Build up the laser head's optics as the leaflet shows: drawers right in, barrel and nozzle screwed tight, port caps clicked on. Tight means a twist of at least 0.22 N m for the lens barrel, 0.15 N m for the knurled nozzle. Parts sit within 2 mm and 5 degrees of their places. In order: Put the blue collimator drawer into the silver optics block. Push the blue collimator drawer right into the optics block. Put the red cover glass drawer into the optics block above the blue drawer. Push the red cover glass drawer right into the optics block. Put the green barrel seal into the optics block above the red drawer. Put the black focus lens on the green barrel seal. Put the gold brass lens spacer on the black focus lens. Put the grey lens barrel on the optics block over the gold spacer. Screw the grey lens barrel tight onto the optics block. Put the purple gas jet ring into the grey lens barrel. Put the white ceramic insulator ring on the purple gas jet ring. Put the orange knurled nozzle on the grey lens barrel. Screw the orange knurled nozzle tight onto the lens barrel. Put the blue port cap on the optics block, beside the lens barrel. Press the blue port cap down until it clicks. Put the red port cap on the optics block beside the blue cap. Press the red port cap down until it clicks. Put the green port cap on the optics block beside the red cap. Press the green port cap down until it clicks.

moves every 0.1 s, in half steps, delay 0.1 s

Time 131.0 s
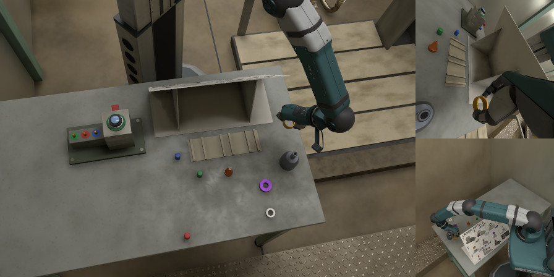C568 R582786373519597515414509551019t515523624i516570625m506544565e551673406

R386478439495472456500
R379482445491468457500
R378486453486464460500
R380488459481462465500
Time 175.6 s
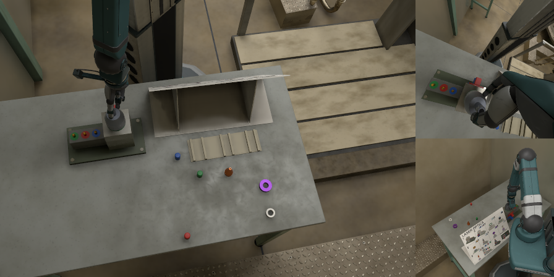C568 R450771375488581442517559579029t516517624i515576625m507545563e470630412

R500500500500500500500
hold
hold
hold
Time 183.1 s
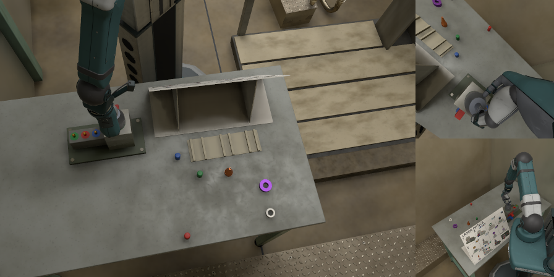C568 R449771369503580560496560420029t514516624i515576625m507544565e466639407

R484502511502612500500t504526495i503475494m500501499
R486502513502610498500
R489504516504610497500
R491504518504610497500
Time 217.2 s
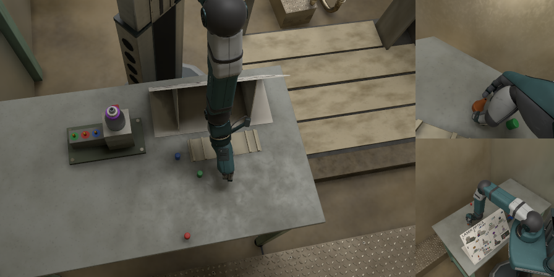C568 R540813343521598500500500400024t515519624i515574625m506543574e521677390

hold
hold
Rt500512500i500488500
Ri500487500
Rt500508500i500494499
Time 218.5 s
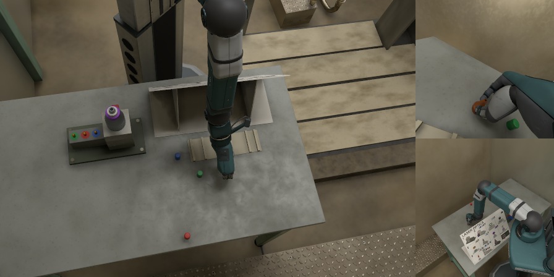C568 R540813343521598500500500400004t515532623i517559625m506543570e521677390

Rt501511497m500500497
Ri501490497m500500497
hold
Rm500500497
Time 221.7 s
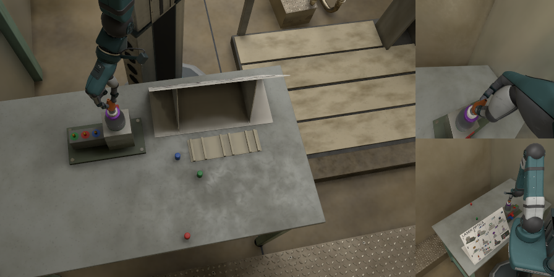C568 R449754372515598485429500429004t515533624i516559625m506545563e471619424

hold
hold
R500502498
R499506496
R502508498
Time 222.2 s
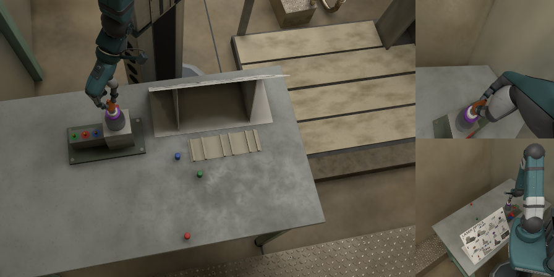C568 R449755372515598485429500429004t515533624i516559625m506545563e470619423

R502506500
R500506500
R500508500
R500510500
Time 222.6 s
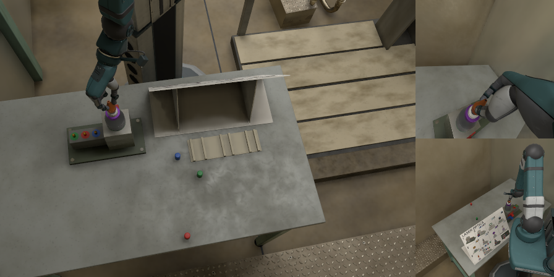C568 R449756372515598485429500429004t515533624i516559625m506545563e470621422

R500510498
R500510500
R500510500
R500506500
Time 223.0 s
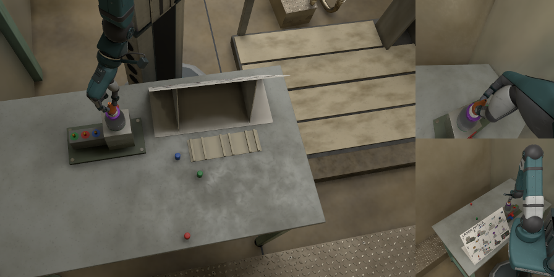C568 R449758371515598485430500429004t515532624i516558625m506545563e469622420

hold
hold
R500500498
hold
hold
hold
R500500500
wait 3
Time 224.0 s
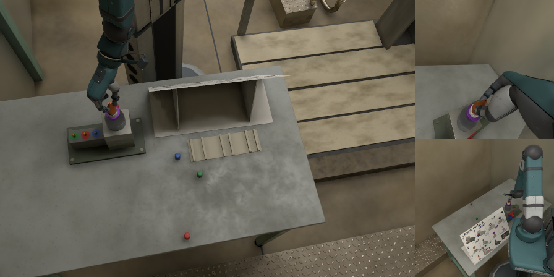C568 R449758371515598485430500429006t515531624i516560625m506545563e469622420

hold
R500500500
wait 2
Rt501510497i501492497
Rt500504499i500497499
Rt500499500i500501500
Rt500497500i500503500
Rt500495500i500505500
Rt500487500i500514500m500498503
Rt500490500m500499507
Ri499509500
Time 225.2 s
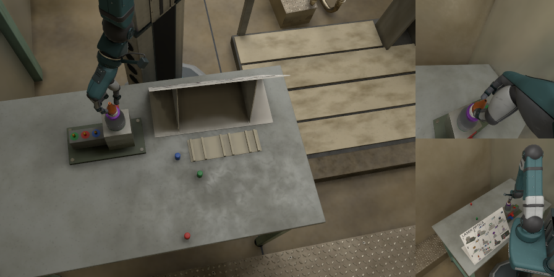C568 R449758371515598485430500429021t515521624i516571625m506543566e469622420

Rt500498500m500500506
Rm500500505
hold
R500502498509492502500m500501503
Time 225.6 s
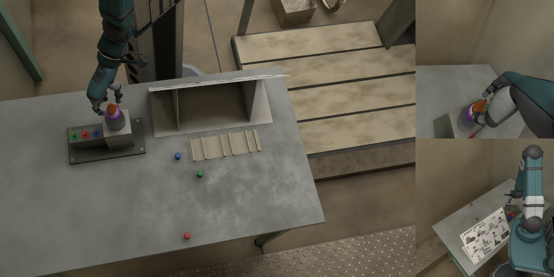C568 R449758371515598485430500429025t515519624i515574625m506543573e469622420

R501506496517482505500
R502504491528470507500
R502502489538460507500
R502502489548446505500
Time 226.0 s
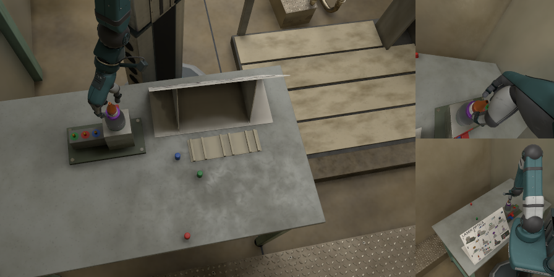C568 R449760371510599513451517415025t515519624i515574625m506544574e470622420

R504502489551436502500
R504502489549432498500
R506504491546434495500
R507502494537444492500
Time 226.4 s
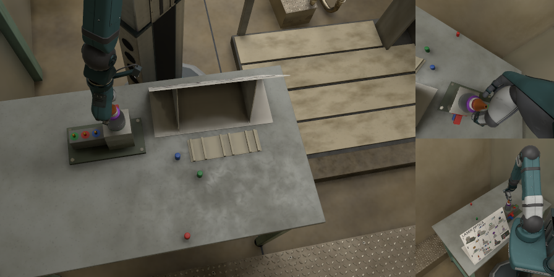C568 R449760370495587549495549413025t515519624i515574625m506544574e471626415

R505502497529456492500
R504502499521466494500
R502502500513478495500
R500502500507488496500
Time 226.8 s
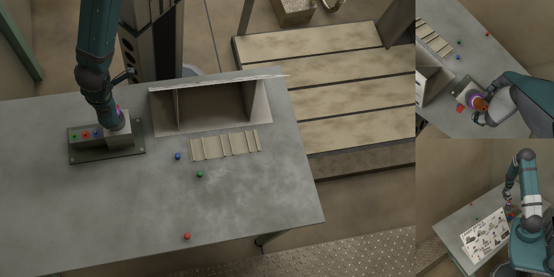C568 R450760370487580558517560422025t515519624i515574625m506544574e470631411

R500500500
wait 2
Rt500504500i500497500
hold
Rt500504500i500496500
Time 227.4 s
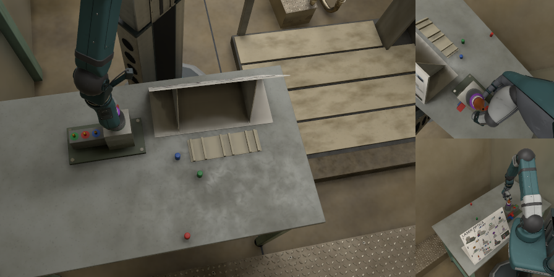C568 R450760370487580559518560422020t515523624i515572625m506544574e470631411

Rt500503500
Rt500503500i500497500
Rt500503500i500497500
Rt500503500i500497500
Rt500503500i500497500
Rt500498500i500497500
Ri500497500
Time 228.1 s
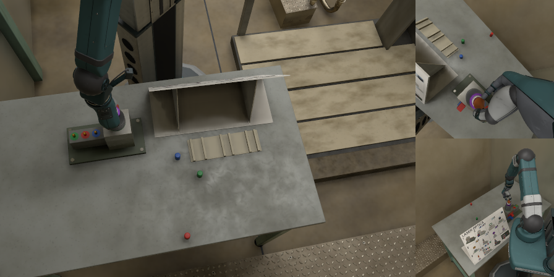C568 R450760370487580559518560422015t515525624i515566625m506544574e470631411

Rt500507499i501495499m500500499
Rt500510498i501493498m500500497
R500500502500504500500t501507499i501496499
R498502500500522500500t501508499i501494499m500500497
R494502499500546500500i501493498m500500497
R490502502500572500500t501509498i501492498m500500497
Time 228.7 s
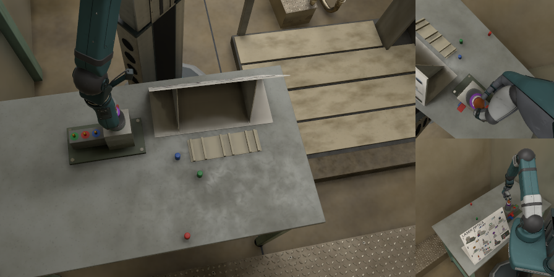C568 R449760370497580560504560420013t515526624i516565625m507544570e469631411

R489502504500592500500t502511498i501491498
R487502507500600500500t502512497i501490498m500500498
R487502509500604500500t502513497i501489497
R490502512500606500500t502514496i501488496
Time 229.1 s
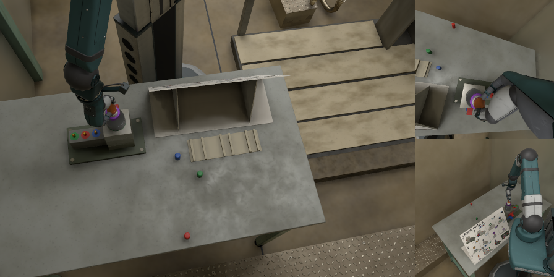C568 R448760370533580550455560434013t515527624i516565625m507544568e466630414

R493502514500604500500
R495502515502606500500t503516496i502486496m500500498
R499502516502606498500
R502502518502606500500t503518495i502484495
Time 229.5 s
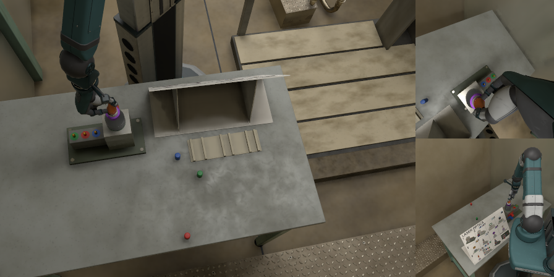C568 R448760372560580504420560494012t516527624i516565625m507544566e465627417

R505502515502604500500
R509502514502604500500t502520494i502482494m500501499
R511502514500606500500
R515502511500606500500t501522493i503480494m500501498
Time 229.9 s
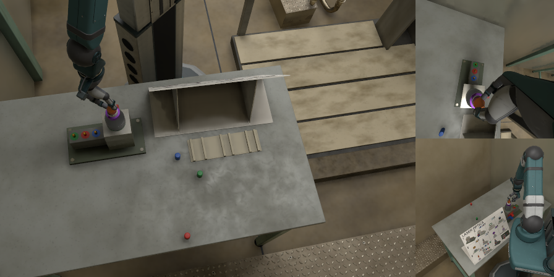C568 R448760373544580459440560553012t516528624i516565624m507545565e467624419

R516500509502604498500
R515502505502600498500
R515502503500594500500
R515502501500576500500
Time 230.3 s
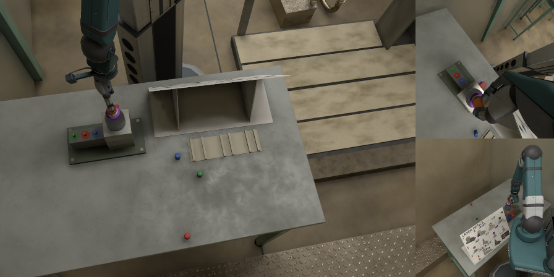C568 R449760374510580441487560579013t517527624i516564625m507545564e471623419

R512502500500556500500
R506500499498532500500
hold
hold
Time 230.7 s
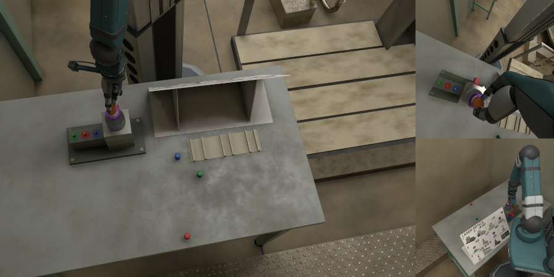C568 R450760374488580441516560578012t516527624i516564625m507545563e473623418

Rt501519494i502485495m500500499
Rt500507498i500494498
Rt500499500i500501500m500500501
Rt500497500i500503500m500500501
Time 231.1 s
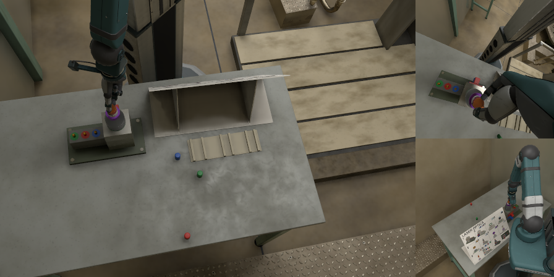C568 R450760374488580441516560579014t516526624i516565625m507545563e473623418

R502500500t500496500i500505500
Rt500493500i500509501m500499504
R500500500500500500500t499494500i499508501m500500506
Rt499497500i499504500m500500506
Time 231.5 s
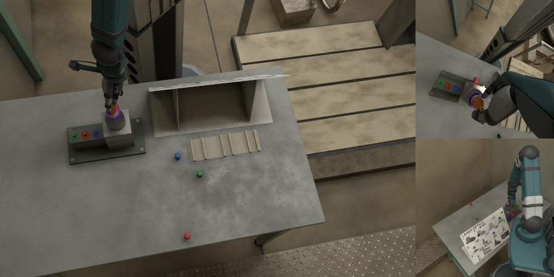C568 R450760374488580441515560578025t516519624i516573626m507544567e473623418

Rm500500505
Rm500499504
Rm500499503
hold
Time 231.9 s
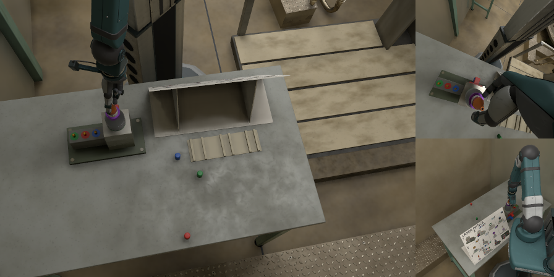C568 R450760374488580441515560578025t515519624i515574625m507544573e473623418

R500500500500498500500m499500501
R498500500500476500500
R494500499500450500500m500500501
R487500498500424500500
R485500499500404500500
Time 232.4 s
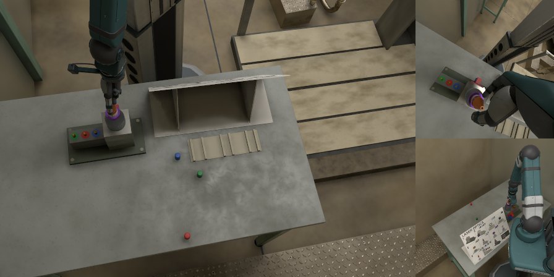C568 R449760373510580441487560579025t515519624i515574625m506544574e470623419

R487500495500394500500
R488500492500390500500
R490500490500390500500
R491500487498390500500
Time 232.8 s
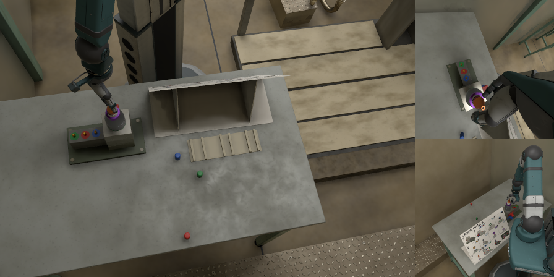C568 R448760373550580467434560545025t515519624i515574625m506544574e466625419

R495500487498390500500
R497500486500390500500
R501500485500390500500
R505500485500392500500
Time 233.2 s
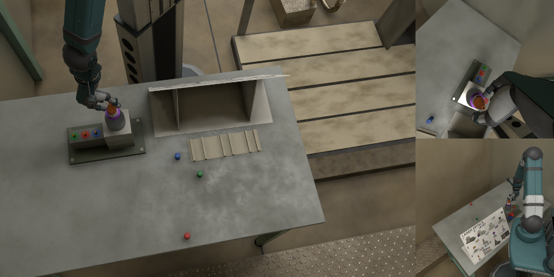C568 R448760372558580515423560481025t515519624i515574625m506544574e465628416

R507498486500390500500
R510500490500390500500
R513500491500390500500
R513500493498390500500
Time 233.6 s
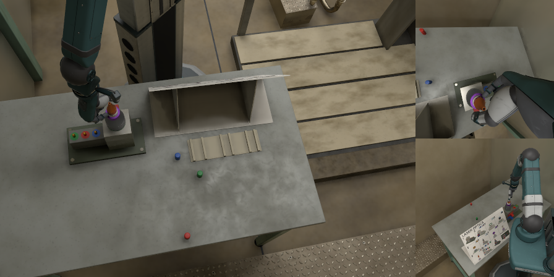C568 R449760370528580553463560429025t515519624i515574625m506544574e467631413

R514500497500390500500
R514500499500390500500
R515500503500390500500
R515498505500390500500
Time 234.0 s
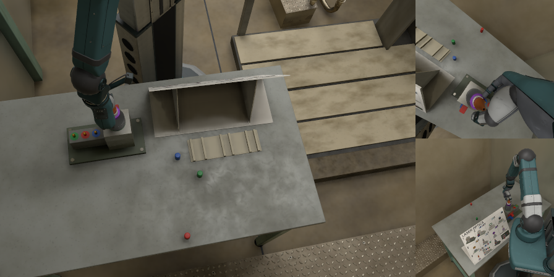C568 R450760370479580556528560425025t515519624i515574625m506544574e471631411

R512498508500392500500
R510500510500392500500
R509500513500390500500
R505500515500390500500
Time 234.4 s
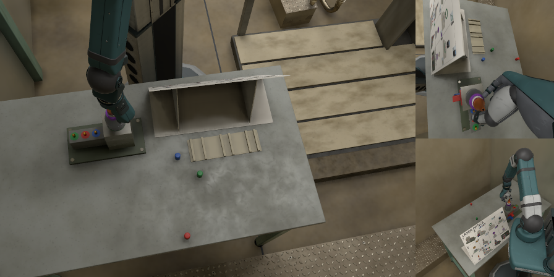C568 R451760371444580522574560470025t515519624i515574625m506544574e475628411

R501500516500390500500
R499500516502390500500
R497500515502394500500
R494500511500400500500
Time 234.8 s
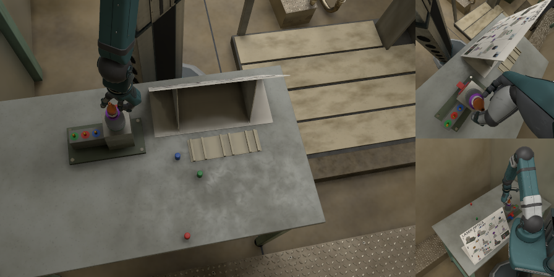C568 R451760373446580474572560535025t515519624i515574625m506544574e476625414

R494500509500418500500
R495500507500438500500
R496500503500464500500
hold
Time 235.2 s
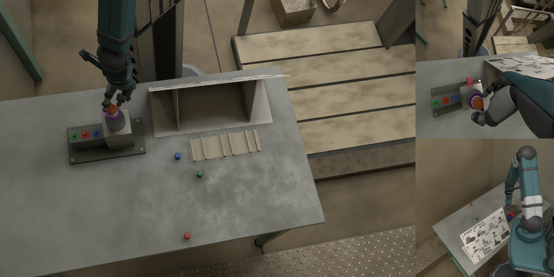C568 R451760373464580452548560564025t515519624i515574625m506544574e475623416

hold
Rt500505500i500496500
hold
Rt500505500i500496500
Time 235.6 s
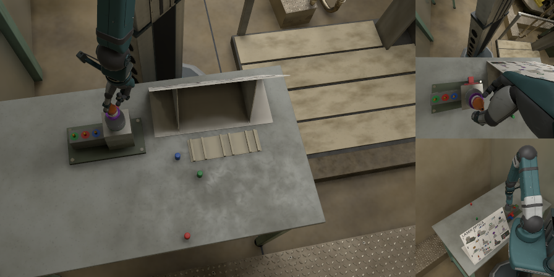C568 R451760373464580451547560564021t515522624i515571625m506544574e475623416

Rt500505500i500496500
Ri500496500
Rt500499500i500496500
Ri500496500
Ri500496500
Rt500505499i500497499
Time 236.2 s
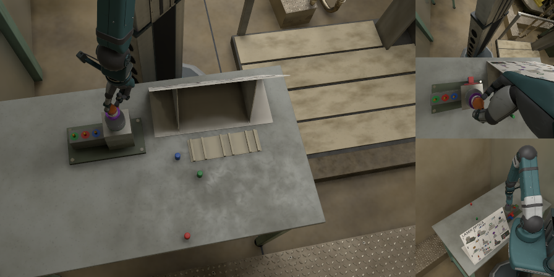C568 R451760373464580452548560564016t515524624i515565625m507544574e475623416

Rt501514497i502489497m500500498
Rt501522494i503482494m500500497
Rt502523493i504479492m500500497
R500498500500502500500t502523493i503479492m500500497
R502498498500524500500m500500497
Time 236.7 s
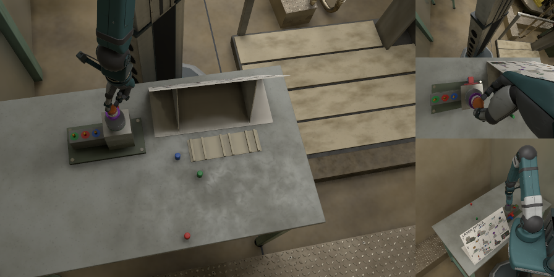C568 R451760373464580452548560564012t515527624i516564625m507544571e475623416

R505500495498550500500m500500497
R507500493498576500500m500500497
R508500488498596500500
R505500487498606500500t504522493m500500497
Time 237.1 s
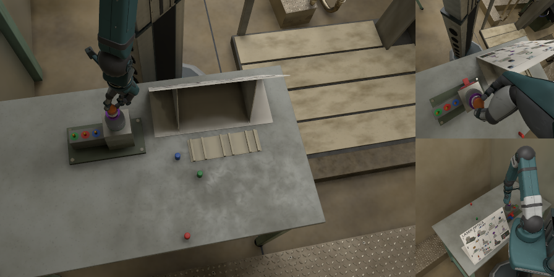C568 R451760372442580484577560522011t514527624i515563624m507544567e476625414

R501498485498610500500
R499498486498610500500m500500497
R495500487498610500500
R494498489498610500500
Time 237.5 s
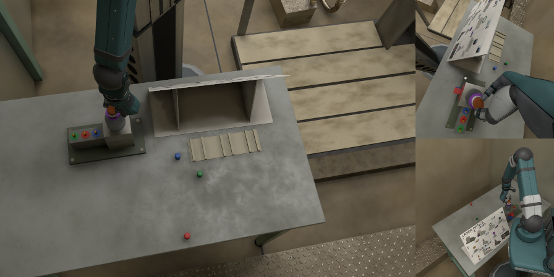C568 R451760371446580527572560465011t514527624i515563624m507544564e475629411

R490498492498610500500i503480493m500501499
R489500494500610500500
R489500496500610500500
R487500498500610500500
